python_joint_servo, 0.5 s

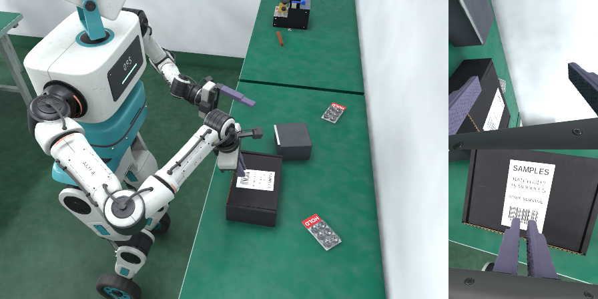R joints 70 34 -69 103 74 -83 60, 492 -66 129, 17 29 -94, 11 -95 -28, 11. L joints -1 38 -42 137 -34 -49 152, 471 113 173, 95 -26 -15, 16 1 99, 128. Torso joints 369. Base. Camera 628 -815 1004, -17 67 -72, 97 24 0
right.servo_j([1.223, 0.591, -1.198, 1.803, 1.294, -1.455, 1.039])
right.gripper.move(0.011)
left.servo_j([-0.018, 0.664, -0.727, 2.397, -0.594, -0.858, 2.646])
left.gripper.move(0.128)
torso.move(0.369)
base.move(0.000, 0.000, 0.000)

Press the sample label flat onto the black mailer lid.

right.servo_j([1.294, 0.814, -1.057, 1.969, 1.493, -1.585, 1.007])
right.gripper.move(0.102)
left.servo_j([-0.019, 0.664, -0.727, 2.396, -0.594, -0.858, 2.646])
